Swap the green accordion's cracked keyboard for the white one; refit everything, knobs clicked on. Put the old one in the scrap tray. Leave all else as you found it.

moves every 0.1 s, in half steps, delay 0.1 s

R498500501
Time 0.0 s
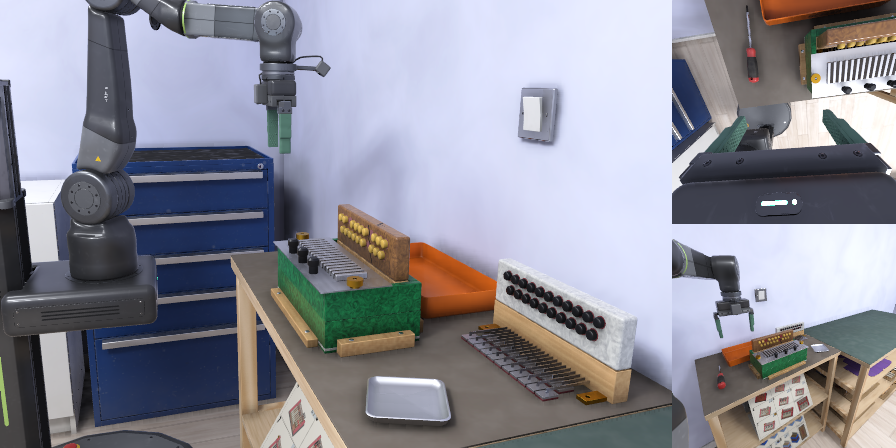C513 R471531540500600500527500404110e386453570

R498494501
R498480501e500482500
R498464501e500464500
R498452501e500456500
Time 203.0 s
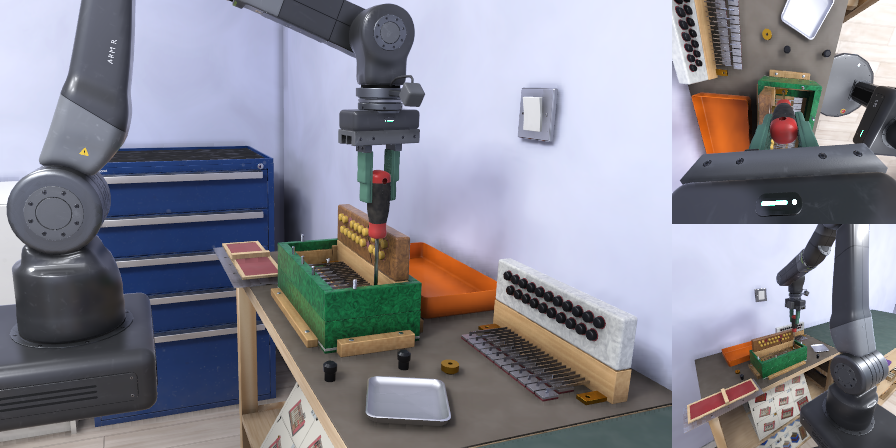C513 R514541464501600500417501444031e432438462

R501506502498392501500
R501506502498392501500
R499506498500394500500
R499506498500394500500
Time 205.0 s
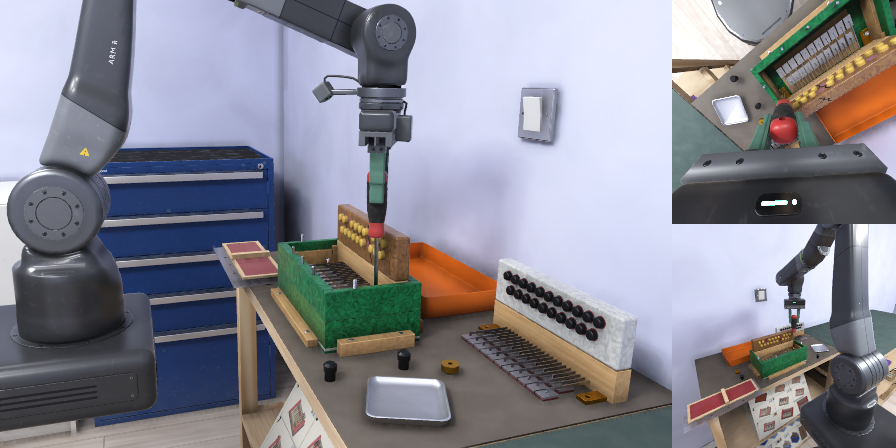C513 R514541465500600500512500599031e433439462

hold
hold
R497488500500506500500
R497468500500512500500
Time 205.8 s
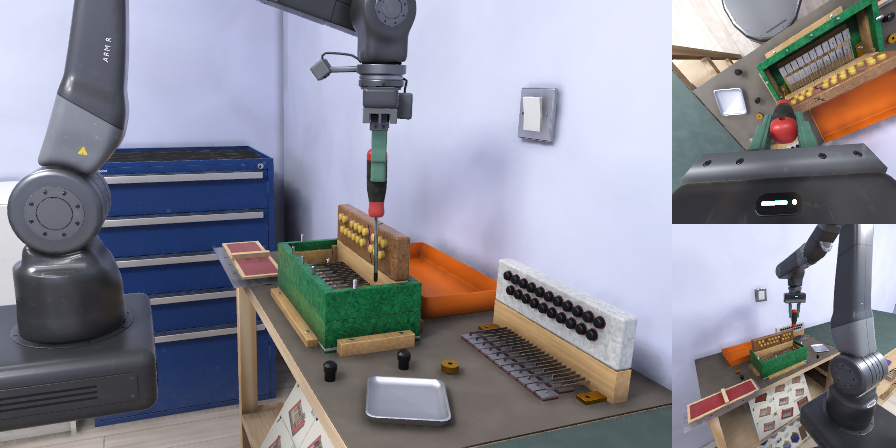C513 R513531465500600500509500600031e428437461

R451416562499494488500
R456428587499494488500
R467452609500492486500
R477476624502490482500
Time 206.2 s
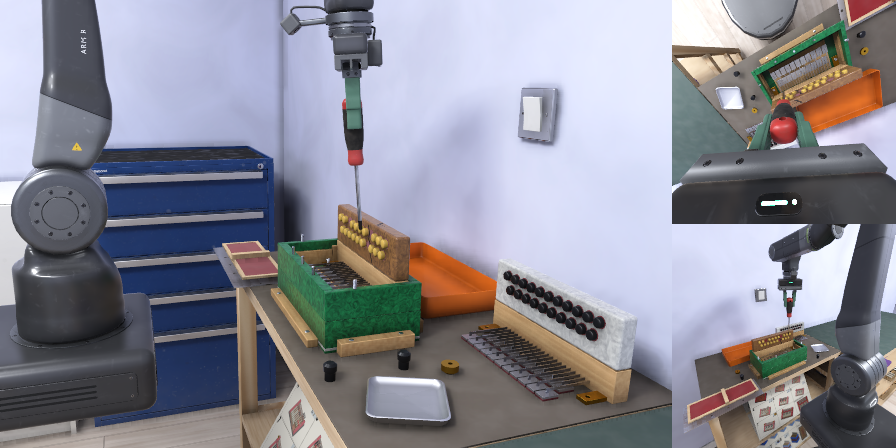C513 R504514478508600499505500600031e412434459

R482490630502490482500
R488496633501490484500
R490502635501490484500
R488508636502490482500
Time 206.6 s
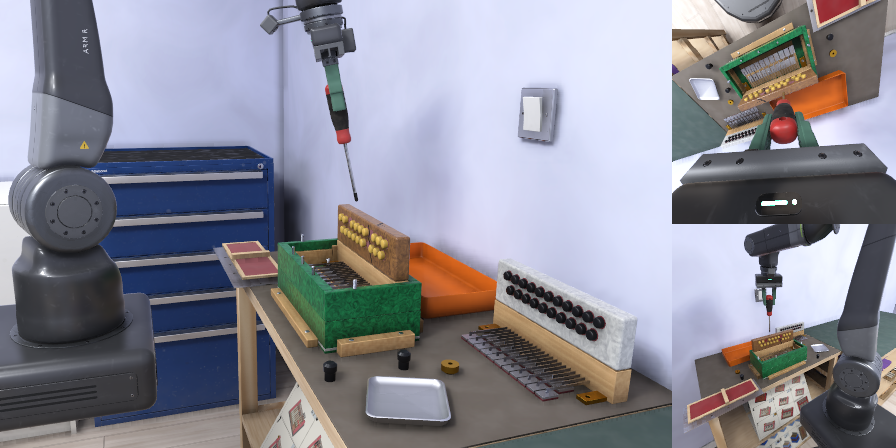C513 R500510505521598500498500600031e409434460

R490522632502490482500
R497538624503490483500
R504558617504492485500
R508576609502492486500
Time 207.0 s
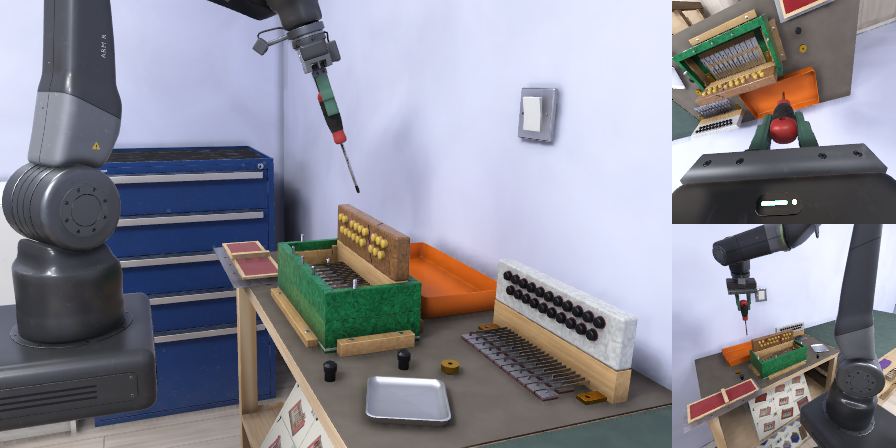C513 R497514534534594503491500600031e414436471

R510592598502492486500
R515598590504494488500
R516600584504494488500
R518600581502492489500
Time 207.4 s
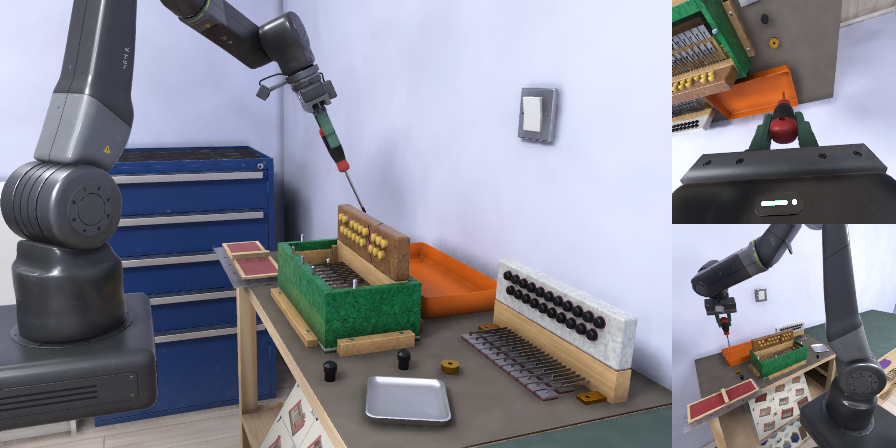C513 R499533557543590506486500599031e421441489

R512590562503494490500
R509576545503496493500
R506562523
R500554507
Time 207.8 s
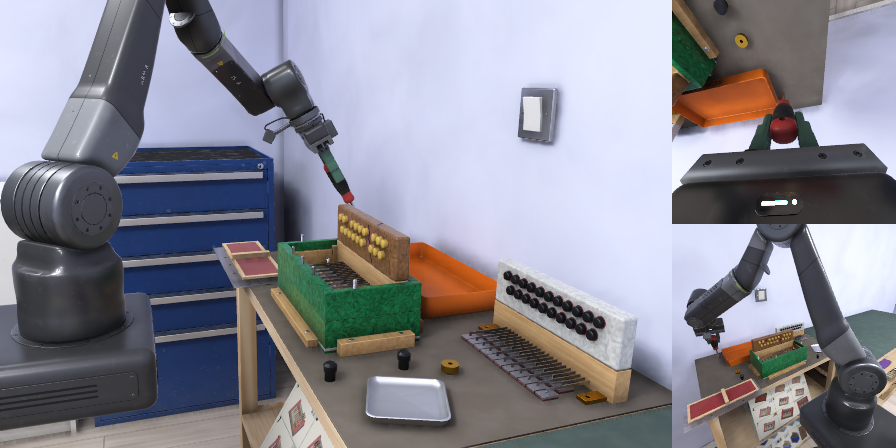C513 R502550570548587509482500598031e428450505

R489540495
R475532493
R461532490
R453540489
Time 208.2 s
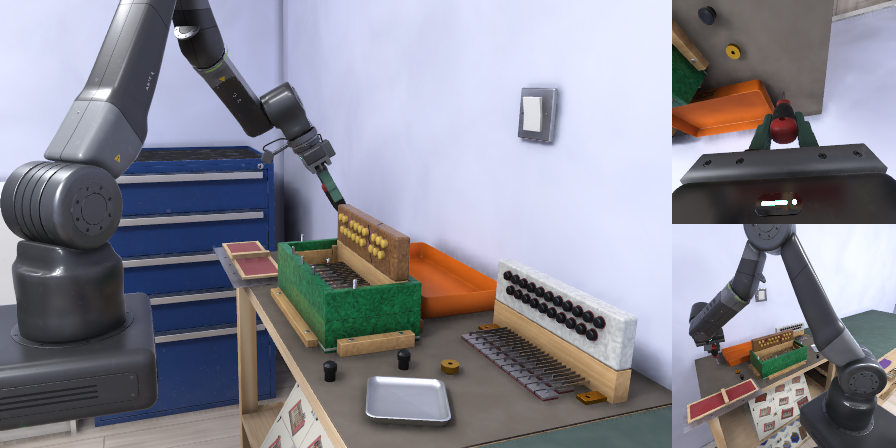C513 R500562572549587510482500598031e429453510

R449552487
R453558489499500506500
R459560490
R464564491
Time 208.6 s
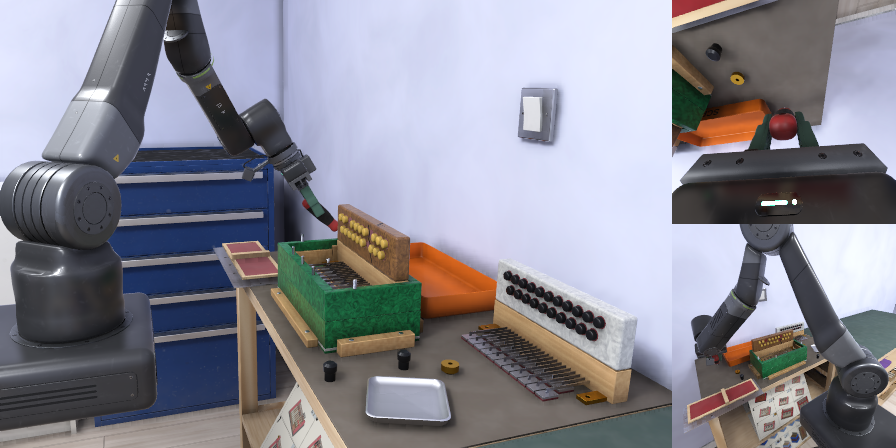C513 R490570570551585510481500598032e426454512

R471568491
R477570492
R483566490
R489556491
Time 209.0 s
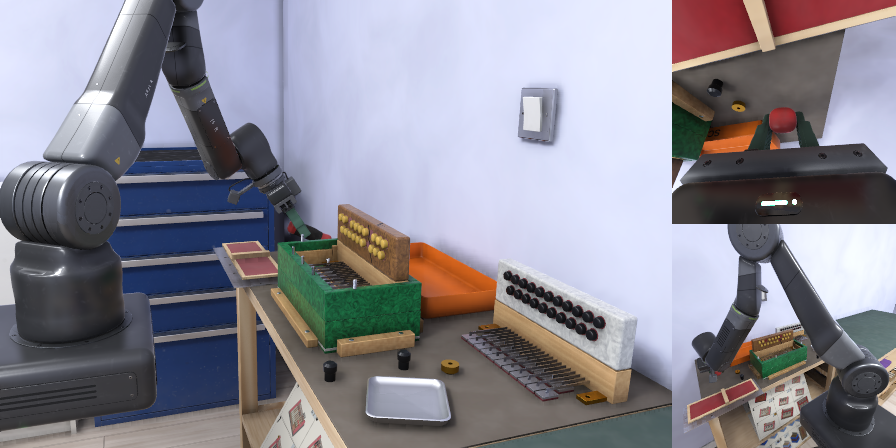C513 R483583569552585510482500598032e427459519

R490548490
R493540493
R497526495
R498514494
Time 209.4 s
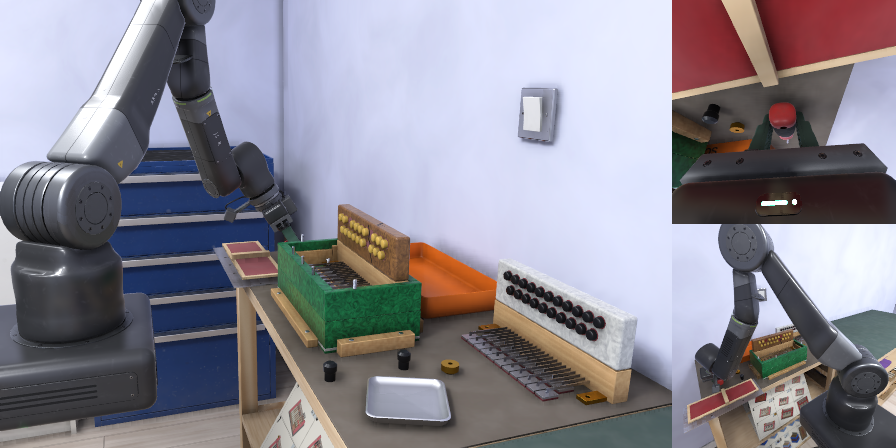C513 R481591569551585510481500598031e430463523

hold
hold
R500498500500500500500
hold
hold
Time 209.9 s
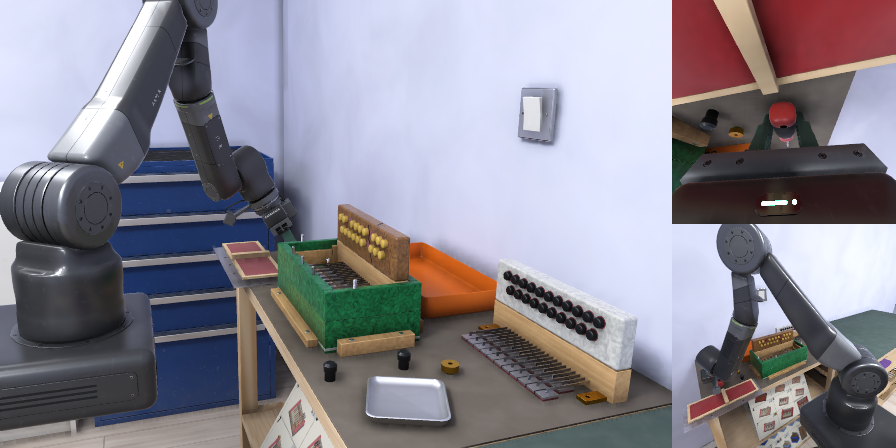C513 R481593569551585510481500598031e430464524

hold
R499498496500500500515
hold
hold
hold
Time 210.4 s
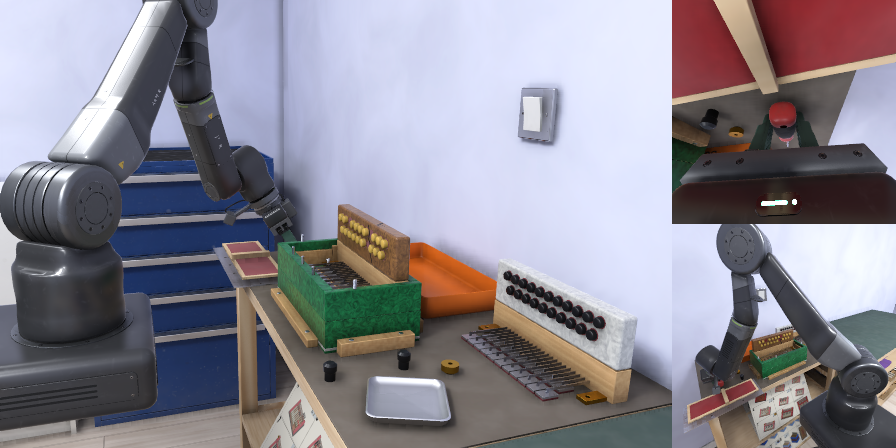C513 R481593569551586510481500598031e430464524

hold
hold
hold
R499474496500502503500
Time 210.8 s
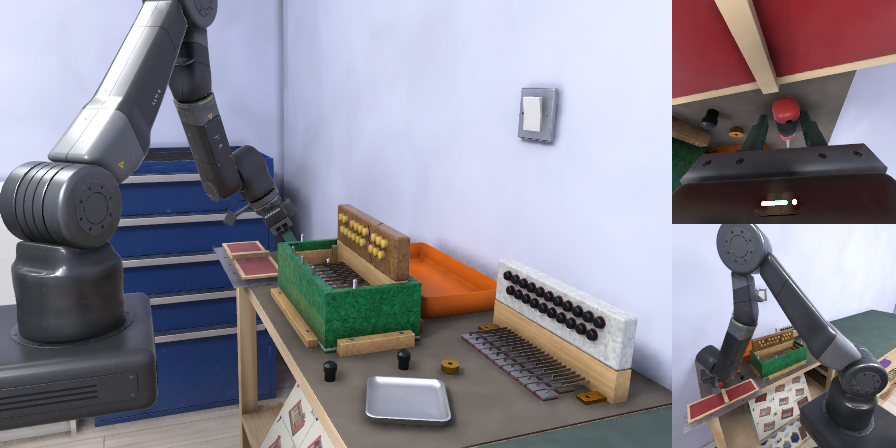C513 R481593569551586510481500598046e430464524

R500448493501504504500
R503428483509520506500
R510418473519542509500
R515414462528564512500
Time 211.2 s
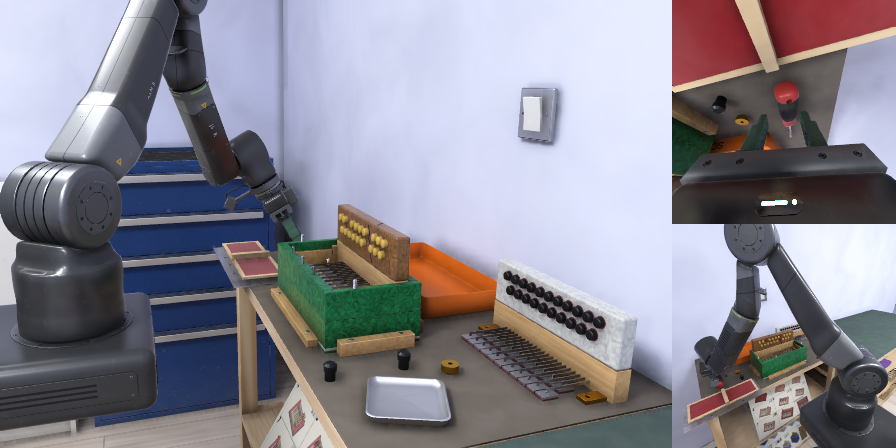C513 R481584567549587509488497599046e427458518

R518414453534580513500
R519414450535586515500
R519416450536586516500
R520422449538586515500
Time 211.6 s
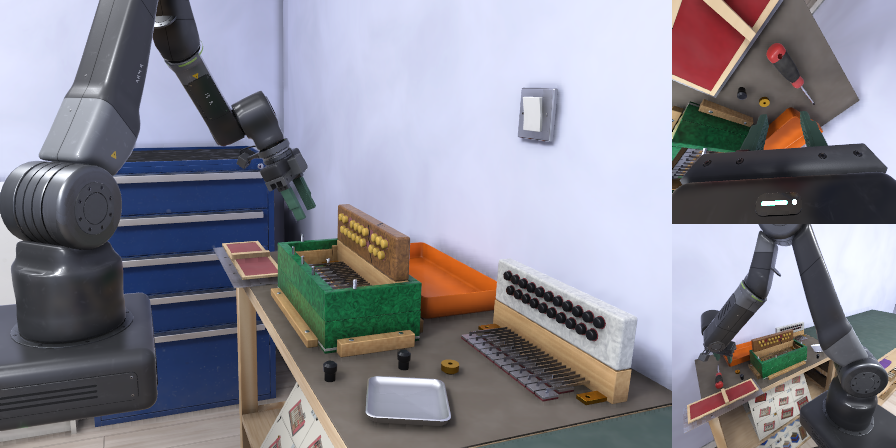C513 R485565558543590505543475587046e423447503

R522430448538586515500
R524440447535586515500
R522450445532588514500
R521462446528588512500
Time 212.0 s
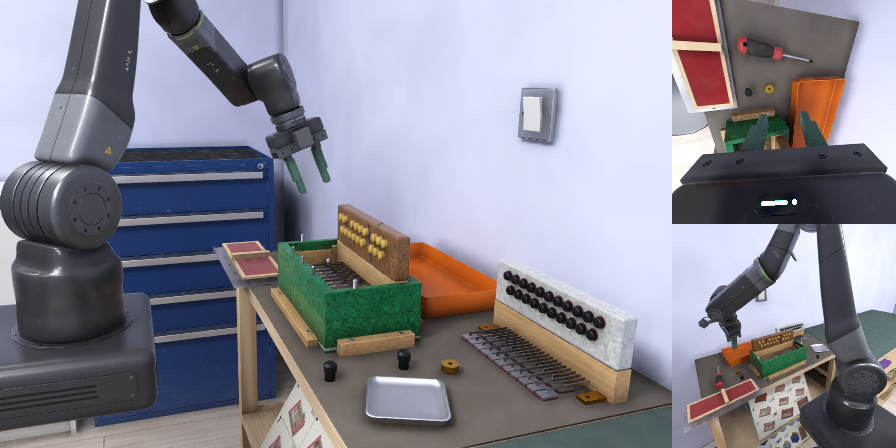C513 R490550548535594506588465533046e421441488

R521472446522590511500
R522482445521590512500
R522490445521590512500
R522496445521592512500
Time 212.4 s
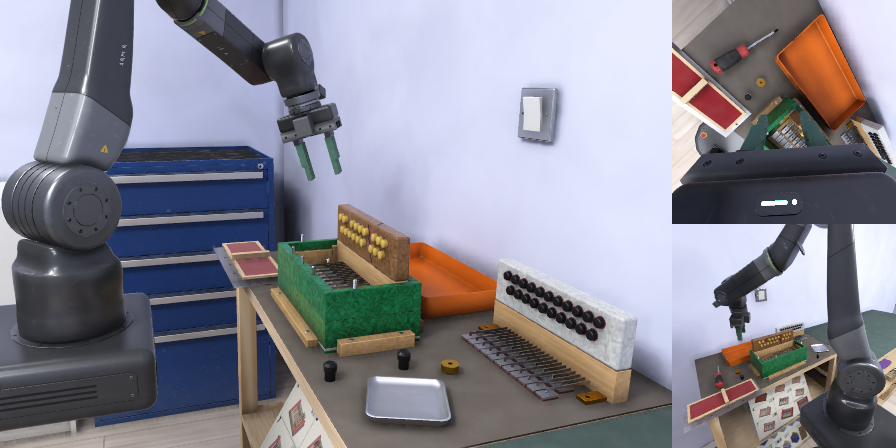C513 R495543536528596502590475463046e421439481

R522498445519592513500
R522498445519590513500
R521500446520590511500
R521500446517592510500
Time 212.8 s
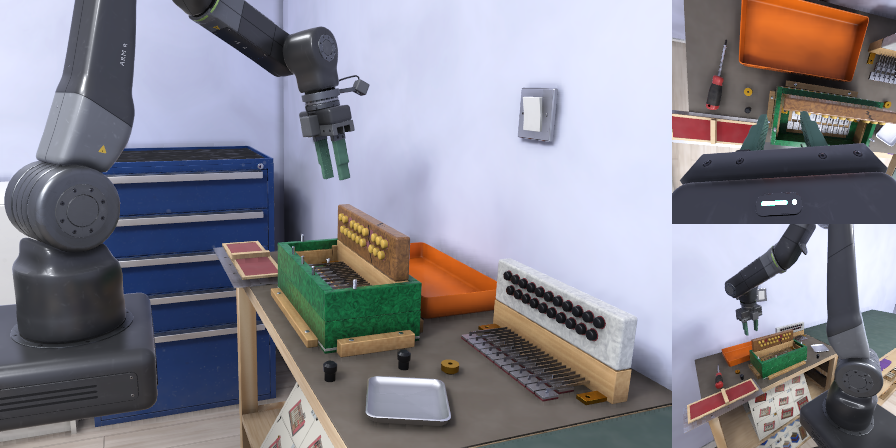C513 R500543524519598501545492411046e424439478

R521500443514592510500
R525500441510592510500
R526500440507592510500
R525500441505594511500
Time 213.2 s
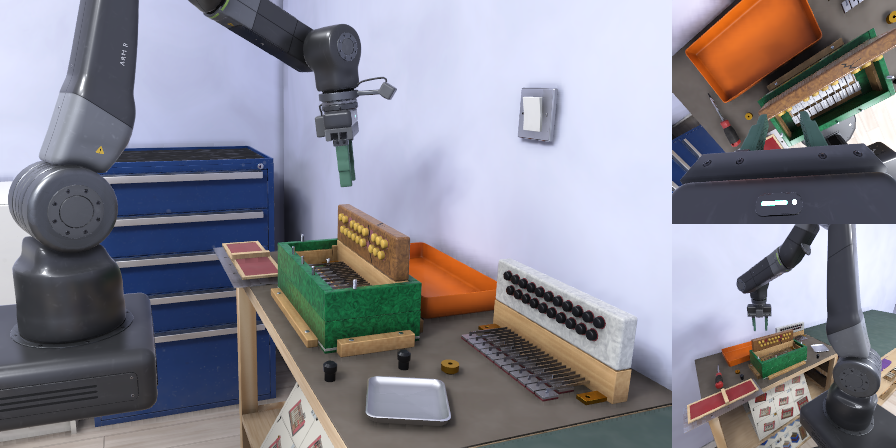C513 R505543512512599501477504403046e427439475

R520500445505594511500
R519500450504592509500
R514504458504586509500
R513512466502560506500
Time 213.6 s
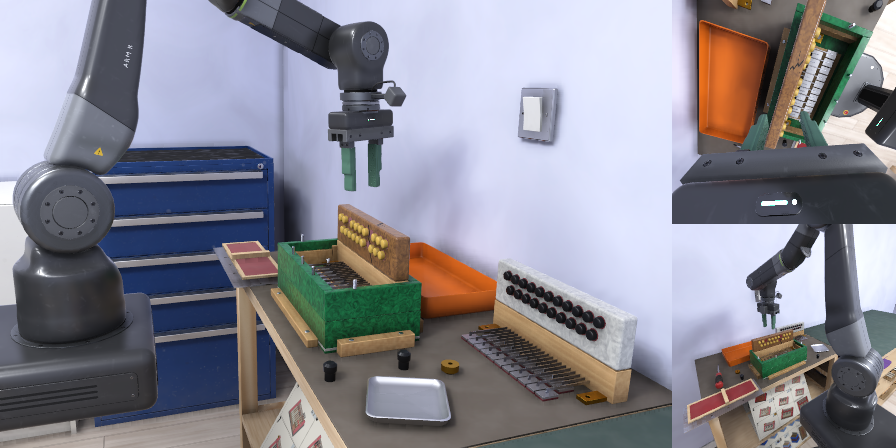C513 R510543502504600500424503435046e433440473

R510516473500530503500
R504510485
R499502496500502500500
hold
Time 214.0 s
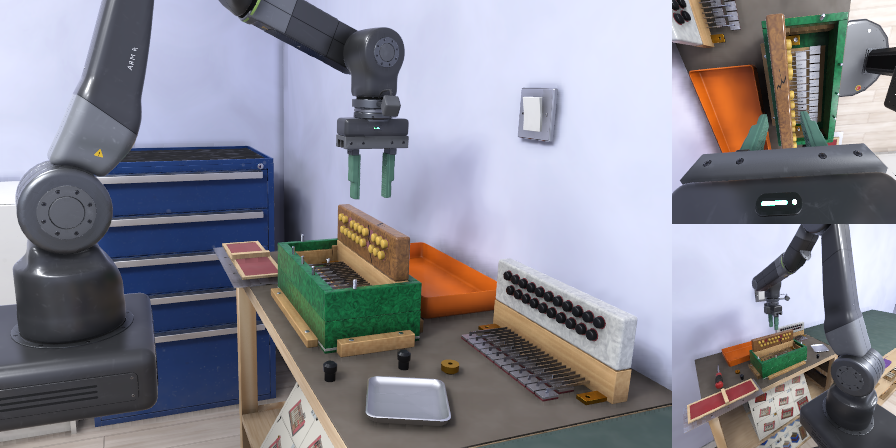C513 R513546495500600500405500468046e436441473

hold
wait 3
R499514498
R499530498
R499536498
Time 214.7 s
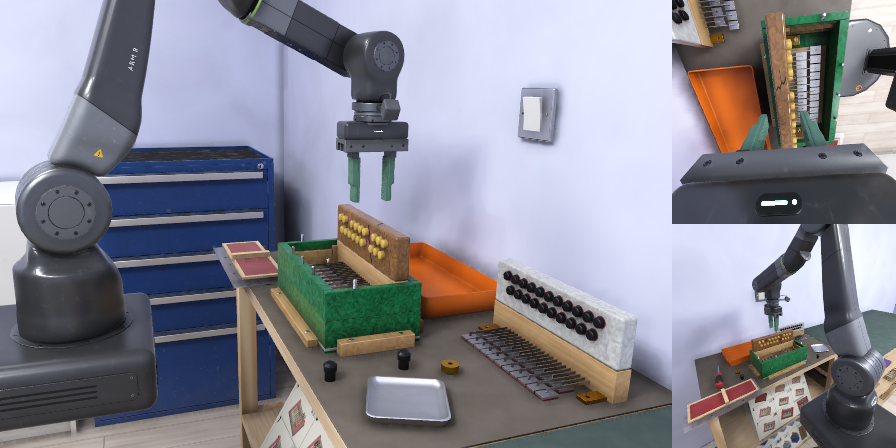C513 R513548495500600500405500469046e437441473

R499534498
R496532498
R497528500
R499516498
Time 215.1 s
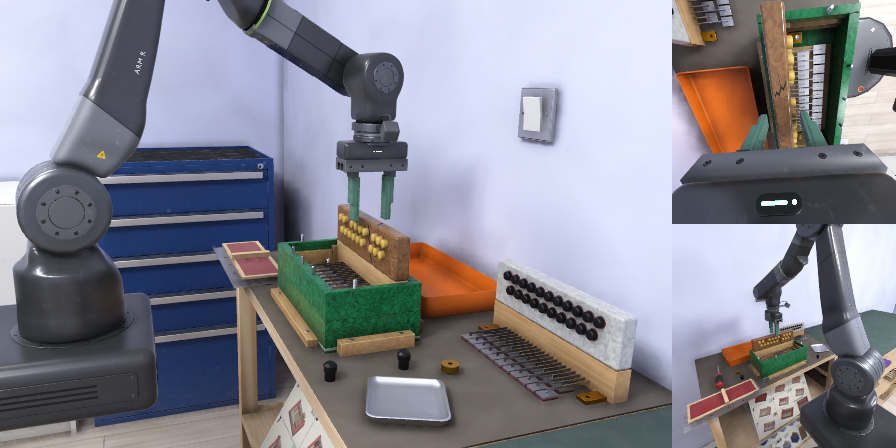C513 R513556494500600500405500469046e441443475

R499504498
hold
R497498500500500500460
R497498500500500500460
R497498500500500500460
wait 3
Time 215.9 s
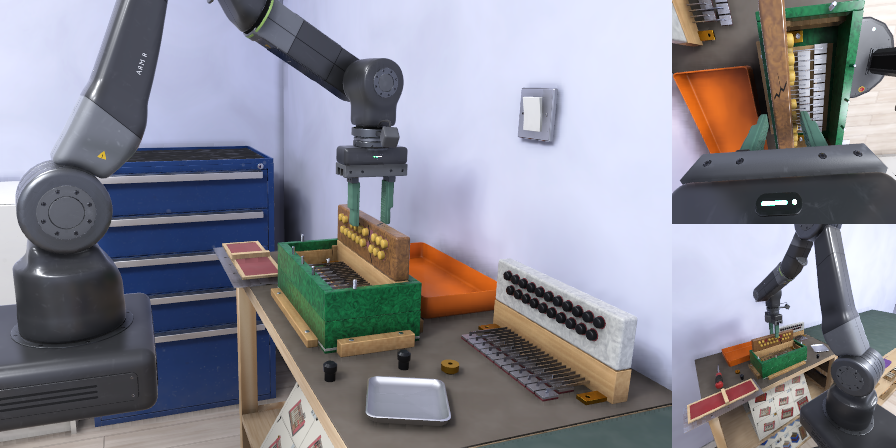C513 R513557495500600500405500469046e442443475

hold
R499500498500500500464
hold
hold
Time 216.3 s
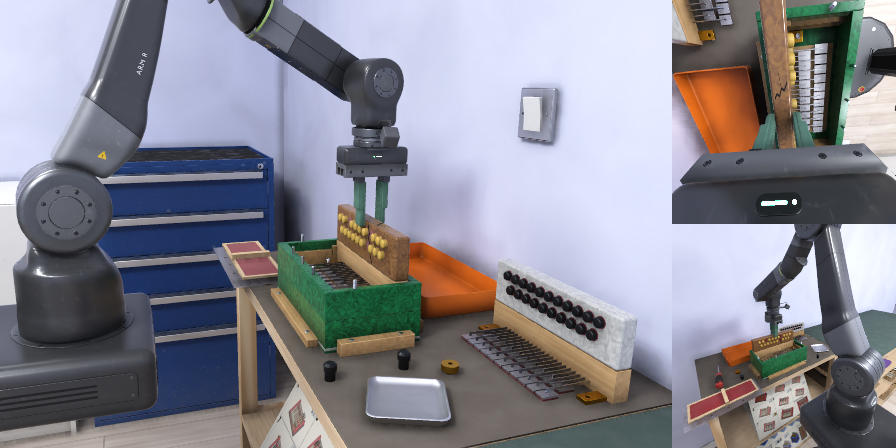C513 R513557495500600500405500469024e442443475

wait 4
R499496498
R499490498
R497486500
R497484500
R497484500
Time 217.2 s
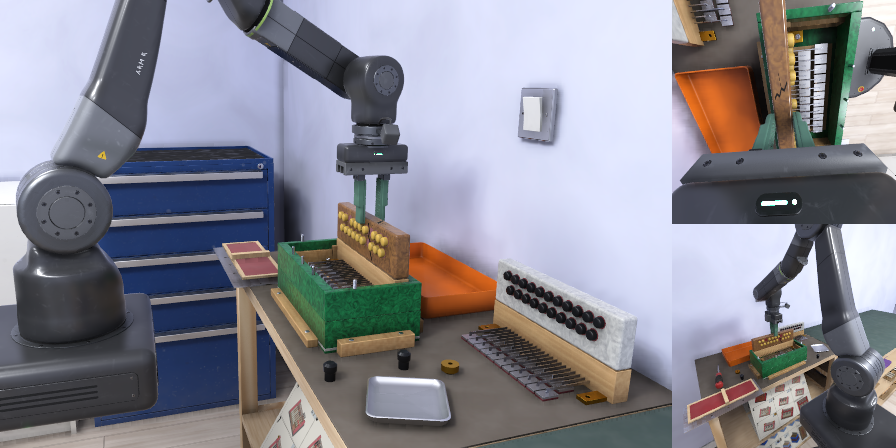C513 R513556495500600500405500469024e441443475

R499484498
R499482498
R497476500
R497482500
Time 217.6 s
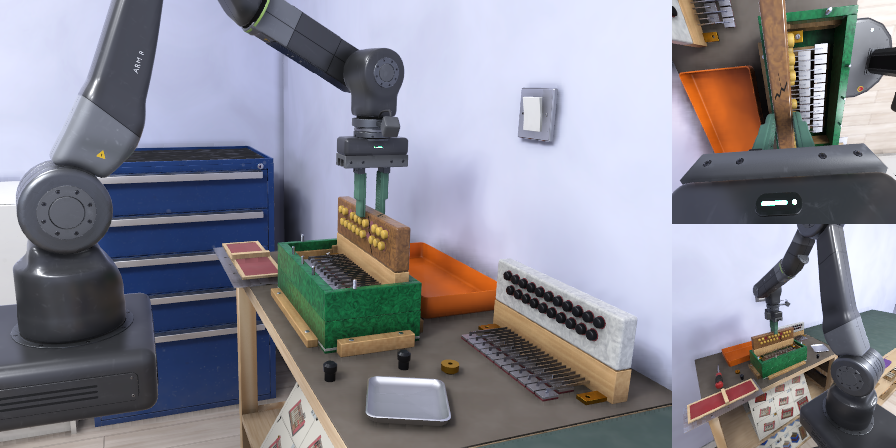C513 R513553494500600500405500469024e440443474

hold
hold
hold
hold
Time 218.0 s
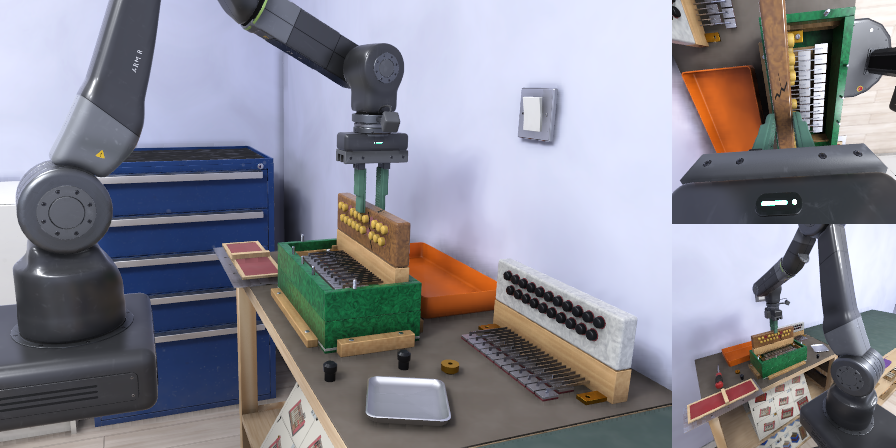C513 R513552495500600500405500469024e439442474

R499474498
R500452500
R507442507
R519446521
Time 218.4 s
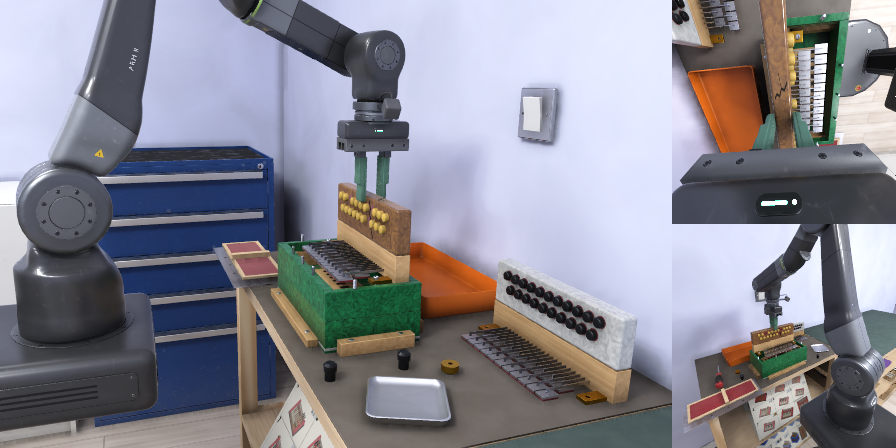C513 R514545495500600500405500469024e437441473

R546466544
R569488566
R581498577
R581498577
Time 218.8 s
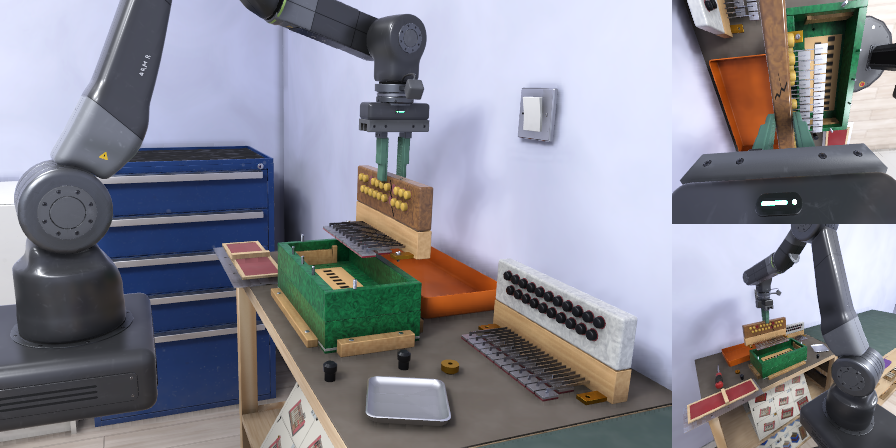C513 R525540506499600500405499469024e443444477

R576506573502498499500
R575518572
R572536567
R561548559
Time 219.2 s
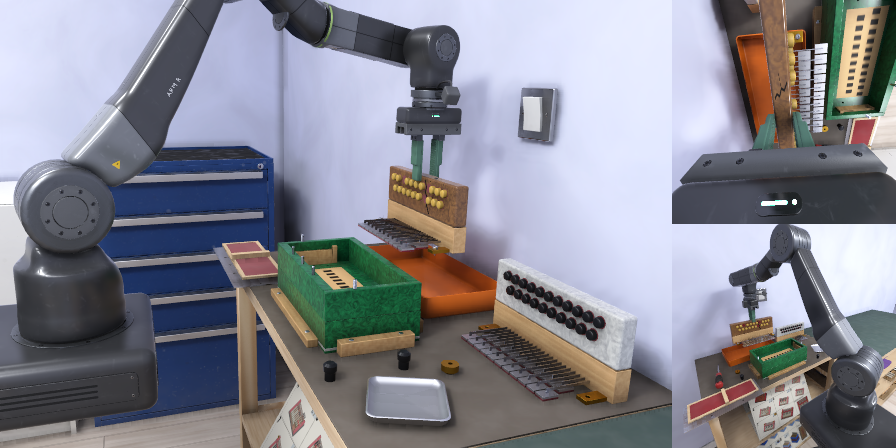C513 R543543523499600500405499468024e458456489

R542548542
R523538523
R510520508
hold
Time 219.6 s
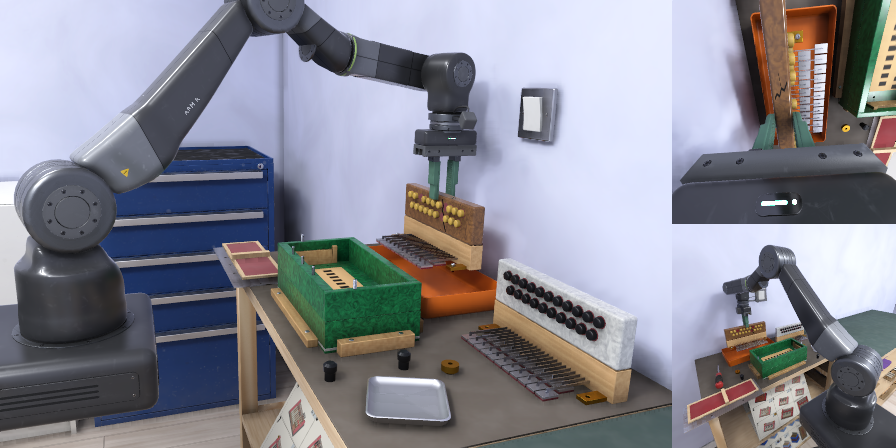C513 R551554531499600500405500468024e468468497

hold
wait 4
R498494497
hold
hold
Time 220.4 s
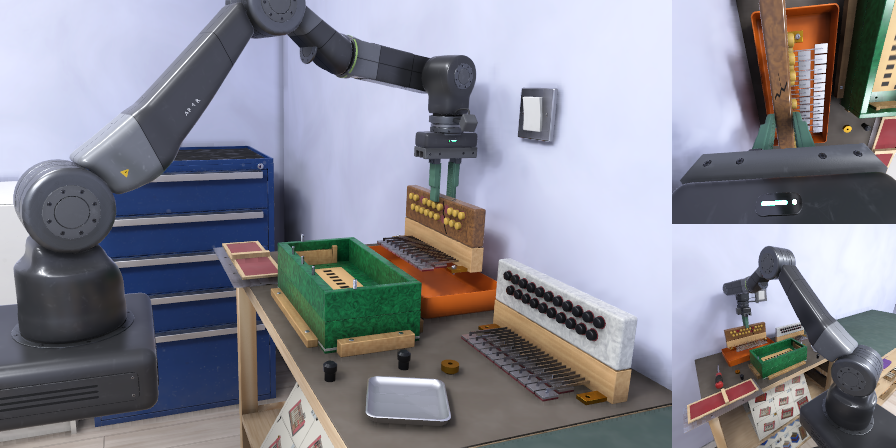C513 R551554531500600500405500468024e469469497

hold
R502508510
R507522520501502502500
R505538518
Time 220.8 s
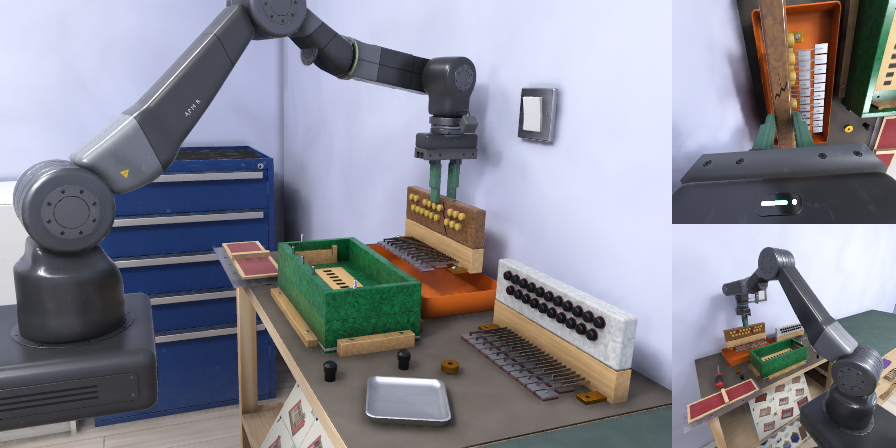C513 R552554532500600500405500468024e469469498

R502544506
R499540498
R498532497
R498516497
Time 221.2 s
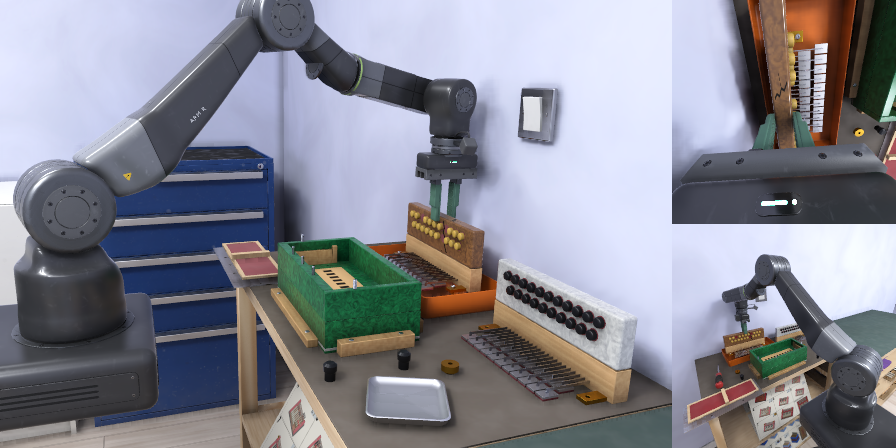C513 R553565535499600501405499469024e472474501

R497502500
hold
hold
hold
R498500497
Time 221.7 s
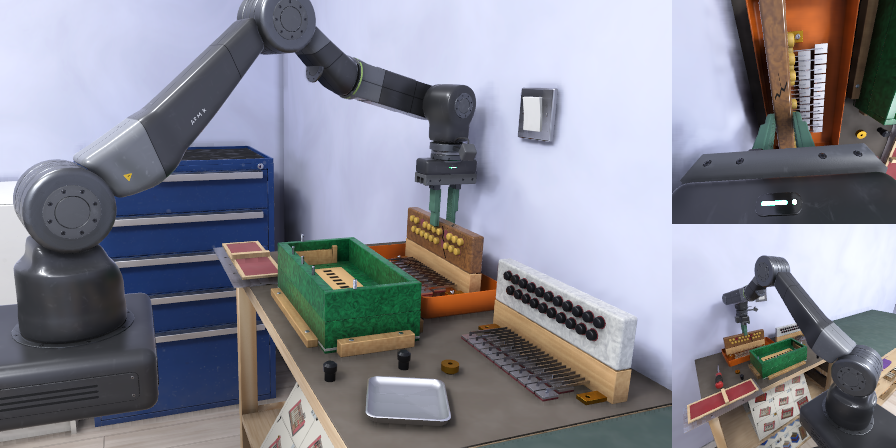C513 R553567535499600501405499469024e473475501

R498504497
R499504498
R499504498
R499504498
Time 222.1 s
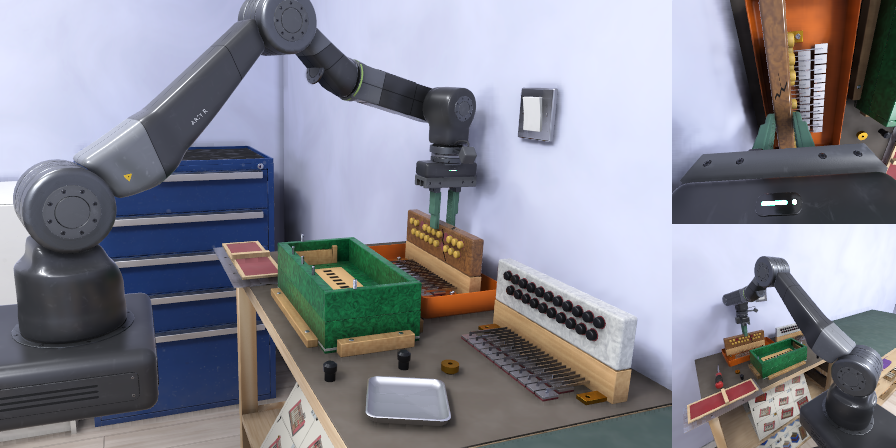C513 R553568535499600501405499469024e473475501

R498506497
hold
R499496498500500500500
hold
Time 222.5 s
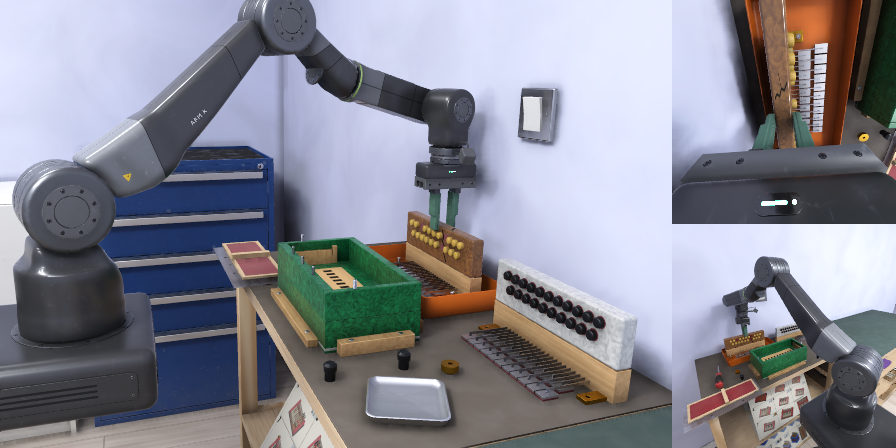C513 R553569535500600500405500469024e473476502

hold
hold
hold
hold
R497498500500500500522
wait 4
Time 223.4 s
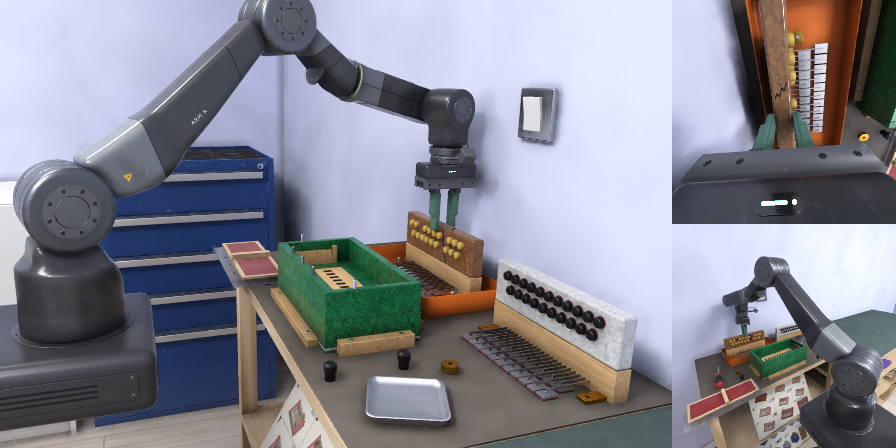C513 R553569535500600500405500469026e473476502

hold
hold
hold
R497472500
R494448502502494499470
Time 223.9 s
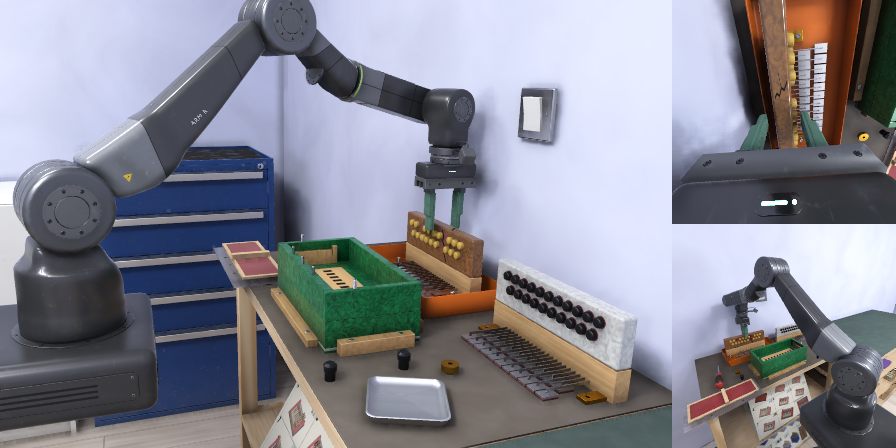C513 R553569535499600500405499469046e473476502

R490454507499464496500
R488476511499430491500
R488490514499412491500
R486492515498408490500
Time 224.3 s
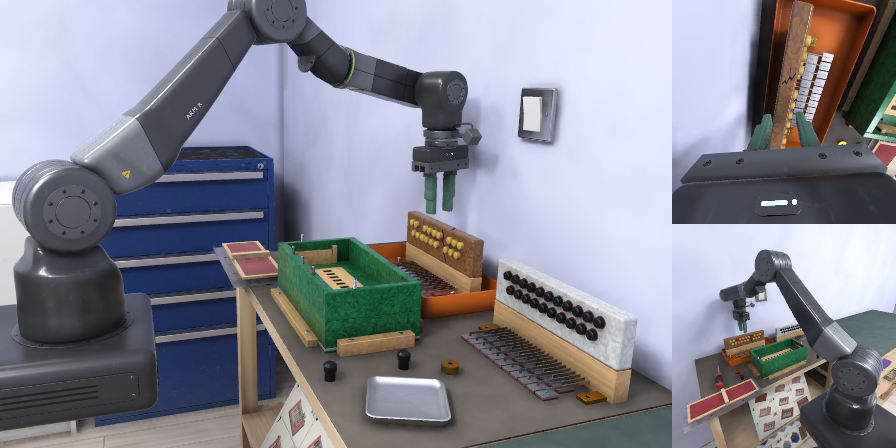C513 R551561537503600500422503437023e469471501

R485496518498406490500
R484498519496404491500
R484498519495406489500
R483498517492406489500
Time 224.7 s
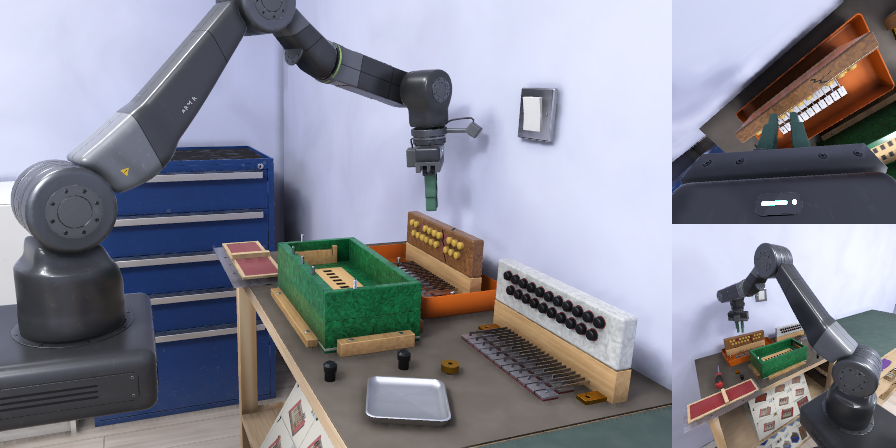C513 R548560541510599503484504401016e465468501

R483498517489406488500
R484496516486406488500
R484498516485406486500
R485498518485408486500
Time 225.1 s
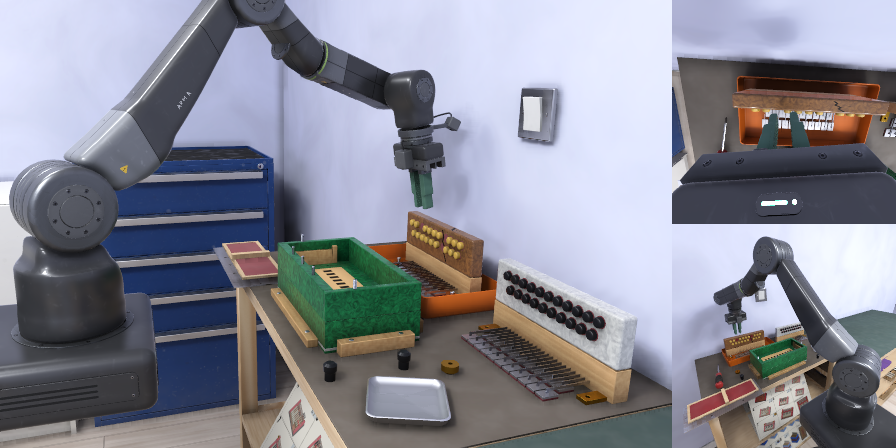C513 R544560545517598504553494415016e461465502

R484496519485408486500
R483496517485406486500
R483498517482408485500
R485498518478410483500
